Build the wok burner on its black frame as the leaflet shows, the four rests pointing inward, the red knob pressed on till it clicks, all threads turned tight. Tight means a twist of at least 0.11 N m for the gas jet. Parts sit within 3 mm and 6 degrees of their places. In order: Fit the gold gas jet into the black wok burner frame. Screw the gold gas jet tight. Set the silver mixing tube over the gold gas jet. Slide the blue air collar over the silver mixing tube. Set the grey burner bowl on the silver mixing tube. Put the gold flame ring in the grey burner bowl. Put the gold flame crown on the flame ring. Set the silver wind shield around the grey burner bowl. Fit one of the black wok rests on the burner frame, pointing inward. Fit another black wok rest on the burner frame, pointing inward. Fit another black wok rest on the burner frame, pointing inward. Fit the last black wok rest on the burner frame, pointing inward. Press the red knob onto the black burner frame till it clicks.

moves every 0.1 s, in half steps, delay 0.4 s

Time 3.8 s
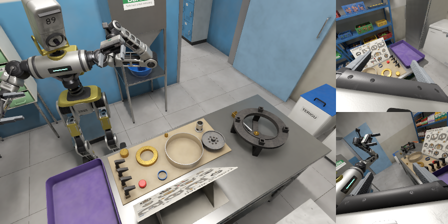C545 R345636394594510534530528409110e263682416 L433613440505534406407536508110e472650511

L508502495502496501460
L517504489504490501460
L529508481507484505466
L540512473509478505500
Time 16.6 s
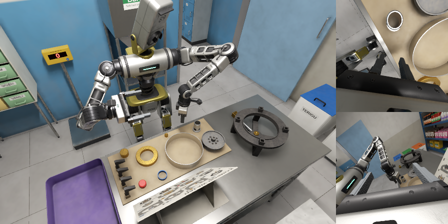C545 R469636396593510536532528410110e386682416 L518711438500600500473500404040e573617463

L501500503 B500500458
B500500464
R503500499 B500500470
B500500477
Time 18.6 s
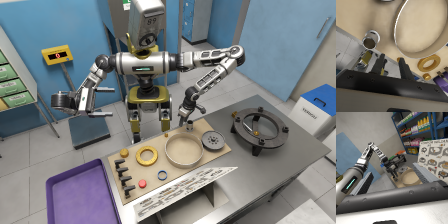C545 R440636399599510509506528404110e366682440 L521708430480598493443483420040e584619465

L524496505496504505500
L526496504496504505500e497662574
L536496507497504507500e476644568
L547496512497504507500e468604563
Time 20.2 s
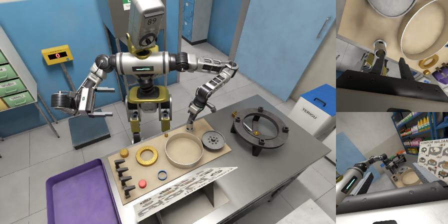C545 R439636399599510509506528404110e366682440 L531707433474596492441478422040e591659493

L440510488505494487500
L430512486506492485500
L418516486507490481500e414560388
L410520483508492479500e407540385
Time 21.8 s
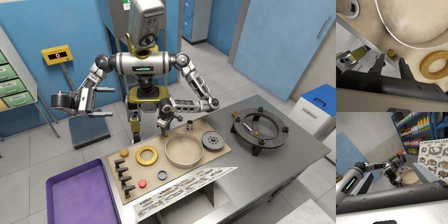C545 R440636399599510509506528404110e366682440 L495722426500600500447500415040e561687449

L504520506e509494504
L502532505e514490503
L502540501e510496508
L502536501e503504510
L501526503
L500514500
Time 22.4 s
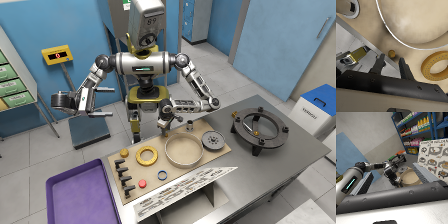C545 R440636399599510509506528404110e366682440 L495725427500600500446500416040e563686449

L500508500
hold
hold
L500500500500498500460
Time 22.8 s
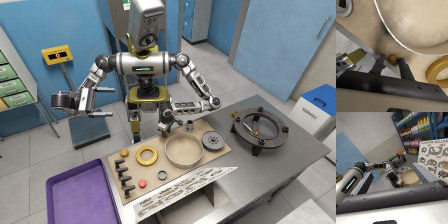C545 R440636399599510509506528404110e366682440 L495731427500600500447500415040e563687451

hold
hold
hold
L500498500
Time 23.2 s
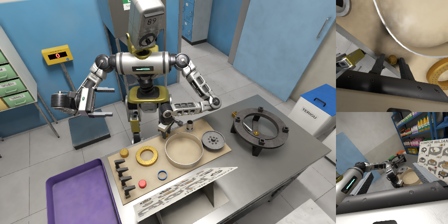C545 R440636399599510509506528404110e366682440 L495732427500600500447500415040e563687451

L500486500
L503470499
L511448500500494500500e509476486
L526432499500484500500e525454484
L554436499501478498500e547448505
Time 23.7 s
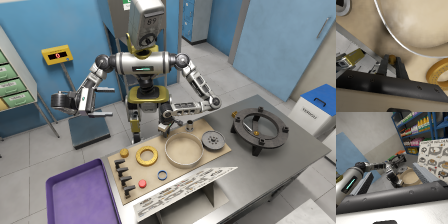C545 R440636399599510509506528404110e366682440 L495732427500600500447500415020e563687451

L581450501501472498500e565450538
L594466502500470500500
L599476499500470500500
L599480499500472500500
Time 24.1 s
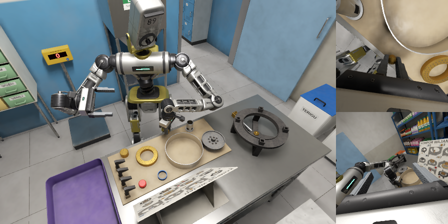C545 R439636399599510509506528404110e366682440 L500720427500600500454499411020e569678450

L601484500500472500500
L601486500501470498500
L601486500501470498500
L601486500500472500500
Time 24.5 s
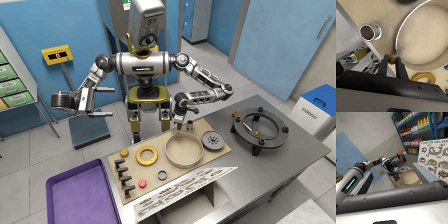C545 R440636399599510509506528404110e366682440 L521712427500600500475500403020e584666465

L601486500500470500500
L601486500501470498500
L601486498500470500500
L601484498500470500500
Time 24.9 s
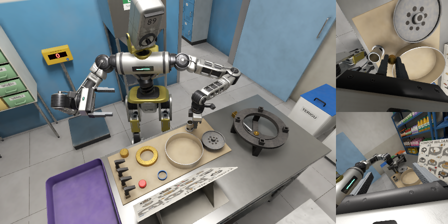C545 R439636399599510509506528404110e366682440 L543709427500600500498500400020e592650483

L601484500501472498500
L601486500501472498500
L601486500500470500500
L601486500498470499500
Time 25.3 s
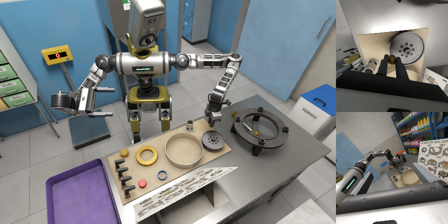C545 R439636399599510509506528404110e366682440 L563707427500600500518500402020e593640492

L601486500499470497500
L603486501501470498500
L601488500500472500500
L601494500500472500500
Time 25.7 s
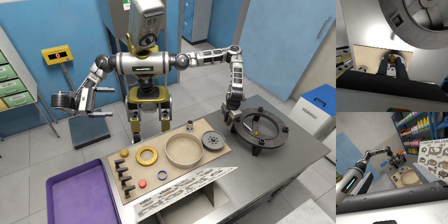C545 R439636399599510509506528404110e366682440 L586703427500600500540500408020e592633497

L601500500501470498500
L599516499501470498500
L588536499501470498500
L558560499501472498500
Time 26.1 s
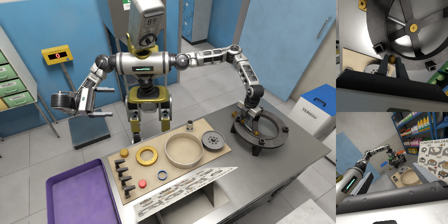C545 R440636399599510509506528404110e366682440 L611700427500600500562500421020e593635495

L530574499499476497500
L511564500501482498500
L501546498501486498500
L498528499501492498500
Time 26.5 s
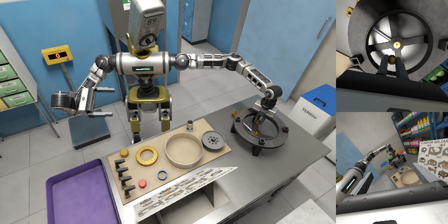C545 R440636399599510509506528404110e366682440 L629704427499600500577501436020e593643489

L500514500500496500500
L500504500
hold
hold
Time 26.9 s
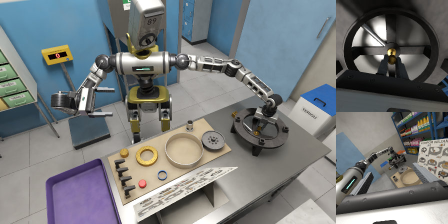C545 R440636399599510509506528404110e366682440 L633718427500600500586500449020e592650485

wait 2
L500510500499500502500
L497522501
L497526501
L498520499
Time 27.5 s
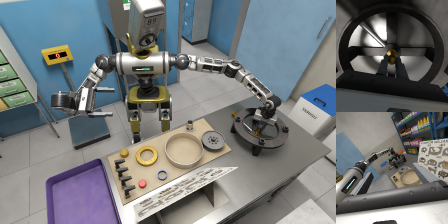C545 R440636399599510509506528404110e366682440 L633719427500600500586500450020e592650484

L500514500498500499500
L500508500
hold
hold
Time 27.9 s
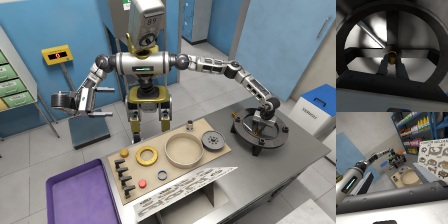C545 R440636399599510509506528404110e366682440 L633723427499600500586501450020e592652484

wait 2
L499504497
L500504500
L499504497
hold
L500504500500508500500
L498504499500546500500
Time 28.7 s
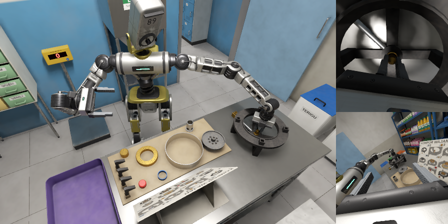C545 R439636399599510509506528404110e366682440 L633724427500600499586500450020e592652484

L500506500500586500500
L500506500500604500500
L500506500502608501500
L500506500502608501500
L500504500500608500500
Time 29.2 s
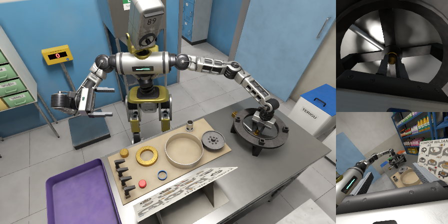C545 R439636399599510509506528404110e366682440 L633724427499600499565500424020e592652484

L499504502500608500500
L499504502500608500500
L499504502501608498500
L499504502501608498500
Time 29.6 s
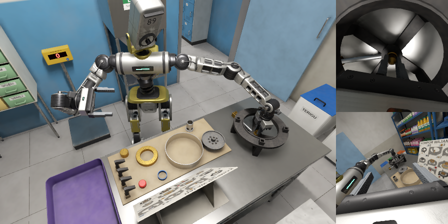C545 R439636399599510509506528404110e366682440 L633725427499600500499500400020e592653483

L501504503502608501500
L501504503502608501500
L501504503503608499500
L501504503503608499500
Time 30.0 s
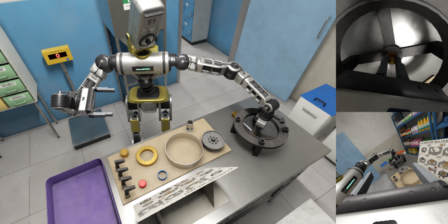C545 R439636399599510509506528404110e366682440 L633725427500600500420500440020e592652484

L501504503502608501500
L501504503500608500500
L501504503501608498500
L501504503503608499500
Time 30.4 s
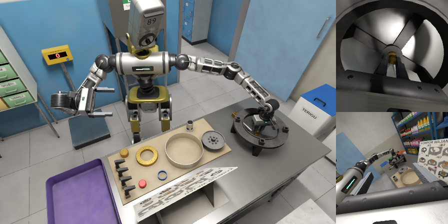C545 R439636399599510509506528404110e366682440 L633725427500600500400500507020e592653483

L502504501503608499500
L502504501500608500500
L502504501500608500500
L502504501503608499500
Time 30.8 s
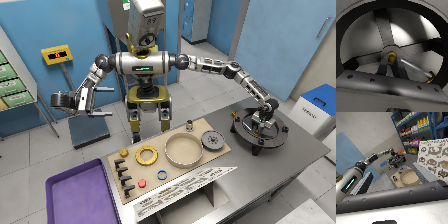C545 R439636399599510509506528404110e366682440 L633725427501600500445500584020e592652484

L502504501501608498500
L502506501500600500512
L501504498502562501500
L500502500
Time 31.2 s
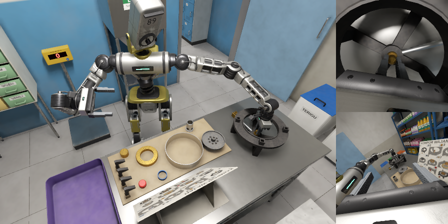C545 R439636399599510509506528404110e366682440 L633725427501600500524500597020e592652484

hold
L501500503501494498500
L501500498498456499500
L500500500498414499500
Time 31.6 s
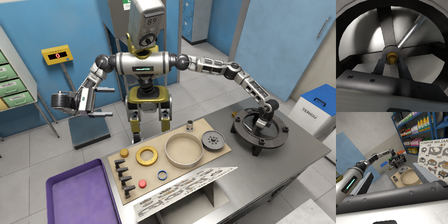C545 R440636399599510509506528404110e366682440 L633725427500600500566500575032e592653484

L500498500500396500500
L500498500500394500500
L500500500500394500500
L502500501500394500500
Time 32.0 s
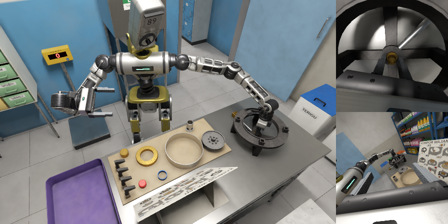C545 R440636399599510509506528404110e366682440 L633725427501600499537500593032e592652484

L500500500500394500500
L500500500500394500500
L500500500498394499500
L500500500498394499500
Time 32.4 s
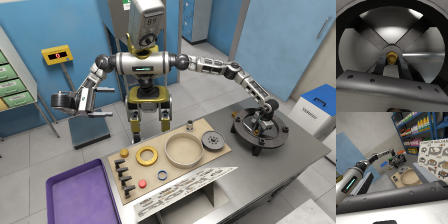C545 R440636399599510509506528404110e366682440 L633725427501600500458500591032e592653484

L500500500500394500500
L500500500500394500500
L498500499500394500500
L498500499500394500500
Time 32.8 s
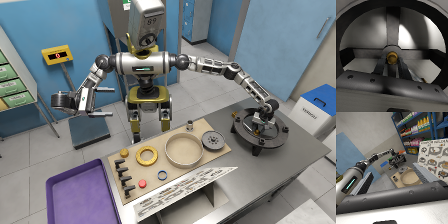C545 R440636399599510509506528404110e366682440 L633725427501600501405500532032e592653484

L500500500498394499500
L500500500498394499500e501490503
L500500500500394500500
L500498500500394500500
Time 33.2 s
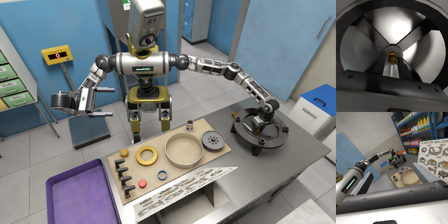C545 R440636399599510509506528404110e366682440 L633725427500600501412500453032e592653483

L500500500500394500500
L500500500500394500500
L500500500500394500500
L500500500500394500500
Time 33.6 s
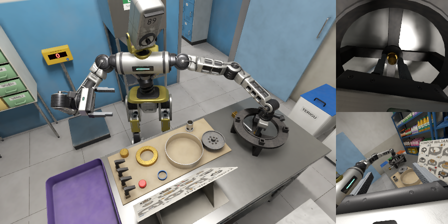C545 R439636399599510509506528404110e366682440 L633725427499600500464500407032e592652483

L500500500500394500500
L500500500498394499500
L500498500498394499500
L500500500500394500500
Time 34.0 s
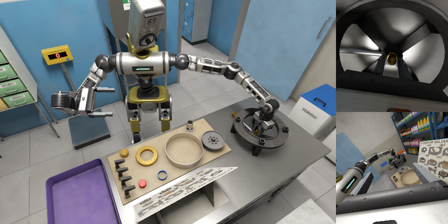C545 R440636399599510509506528404110e366682440 L633725427499600500552500415032e592652483

L500500500499394502500
L500500500499402502500
L502500501500440500500
L500500500500480500500
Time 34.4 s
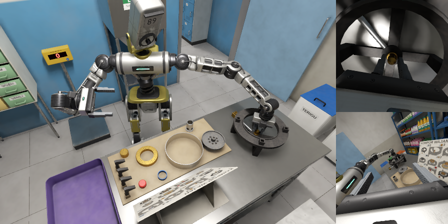C545 R439636399599510509506528404110e366682440 L633725427500600499598500480032e592652484

hold
L500500500500500500468
hold
hold
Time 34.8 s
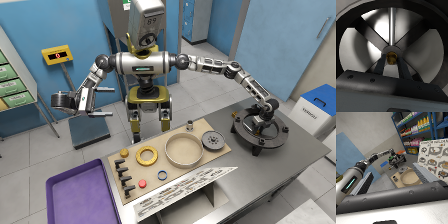C545 R440636399599510509506528404110e366682440 L633725427500600499596500527032e592652484

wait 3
L500500500501546498500
L500500500501590498500
L500500500500604500500
L500500500500606500500
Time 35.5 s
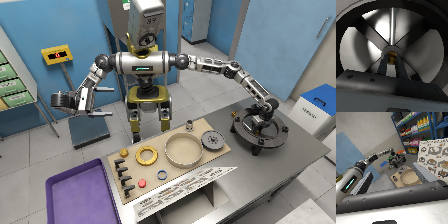C545 R439636399599510509506528404110e366682440 L633725427500600499596500527021e592652484

L500500500500606500500
L500500500500606500500
L500500500501606498500
L500500500501606498500
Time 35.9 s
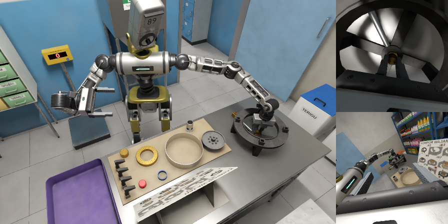C545 R440636399599510509506528404110e366682440 L633725427499600499596500473021e592652484

L500500500500606500500
L499500502500606500500
L499500502500606500500
L499500502502606501500
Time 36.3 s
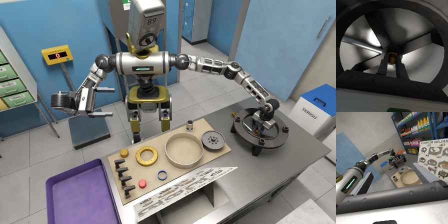C545 R440636399599510509506528404110e366682440 L633725427499600500538500407021e592652483

L499500502502606501500
L499500502500608500500
L501502503501608498500
L501502503501606498500
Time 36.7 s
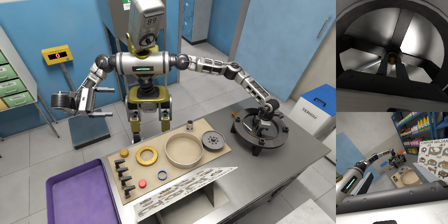C545 R440636399599510509506528404110e366682440 L633725427499600500459500409021e592653483

L501500503502606501500
L501500503503606499500
L501500503501606498500
L501500503500606500500
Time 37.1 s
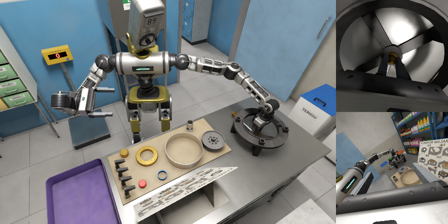C545 R439636399599510509506528404110e366682440 L633725427500600500409500459021e592653483

L501500503500606500500
L501500503501606498500
L502500501501606498500
L502500501502606501500
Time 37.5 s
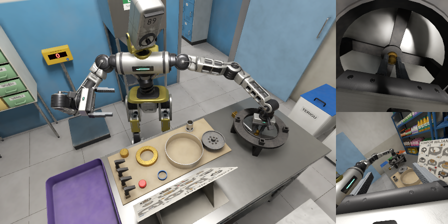C545 R439636399599510509506528404110e366682440 L633725427500600500408500538021e592652483

L502500501502606501500
L502500501501606498500
L502500501501606498500
L502500501500598500511
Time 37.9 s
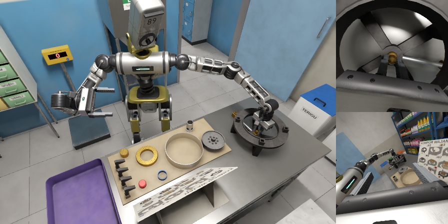C545 R439636399599510509506528404110e366682440 L633725427501600500464500593021e592652484

L501500498500560500500
L500500500500520500500
L498500499500504500500
L500500500500492500500
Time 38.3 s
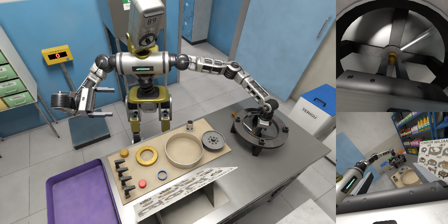C545 R439636399599510509506528404110e366682440 L633725427500600499552500586023e592652484

L500502500500454500500
L500502500500414500500
L500500500500398500500
L500498500500394500500
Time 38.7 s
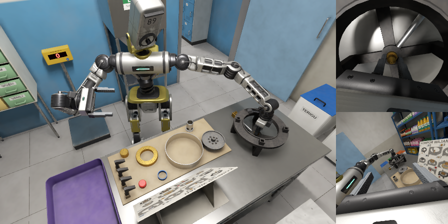C545 R440636399599510509506528404110e366682440 L633725427500600499565500576032e592652484

L500500500500394500500
L500500500500394500500
L500500500500394500500
L499500502500394500500
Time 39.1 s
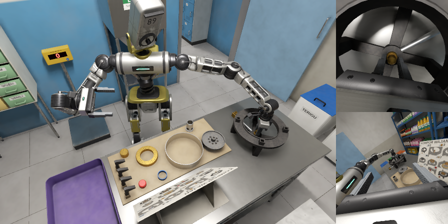C545 R440636399599510509506528404110e366682440 L633725427501600500508500600032e592652484

L499500502500394500500
L500500500500394500500
L501500498498394499500
L500500500498394499500
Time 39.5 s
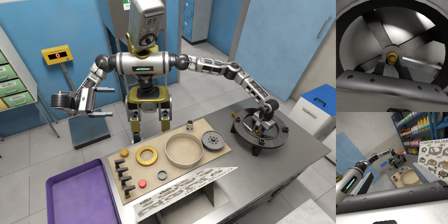C545 R440636399599510509506528404110e366682440 L633725427501600501433500574032e592653483

L500500500500394500500
L500500500500394500500
L498500499500394500500
L500500500500394500500
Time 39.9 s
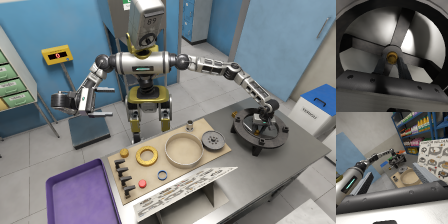C545 R440636399599510509506528404110e366682440 L633725427500600501400500502032e592653483

L500500500500394500500
L500500500500394500500
L500500500500394500500
L500498500498394499500
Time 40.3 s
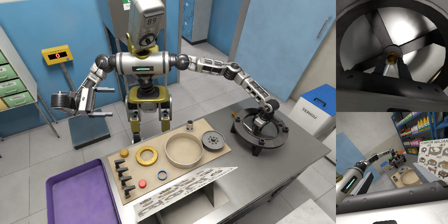C545 R440636399599510509506528404110e366682440 L633725427500600501423500436032e592653483

L500498500500394500500
L500500500500394500500
L501500498500394500500
L500500500500394500500
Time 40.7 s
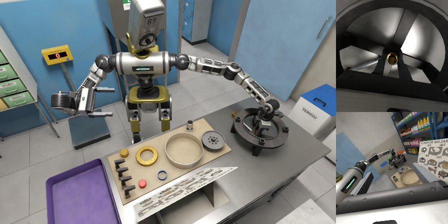C545 R440636399599510509506528404110e366682440 L633725427499600500504500400032e592653484

L500500500500394500500
L500500500500394500500e503490499
L500500500500394500500
L502498501500402500500
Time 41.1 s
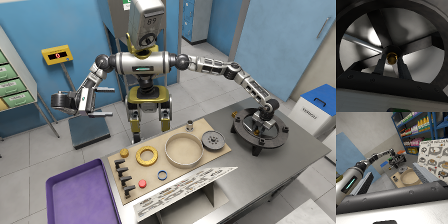C545 R440636399599510509506528404110e366682440 L633725427499600500576500435032e592653484

L499500502500440500500
L500500500500478500500
L500500500
L498500499500502500468
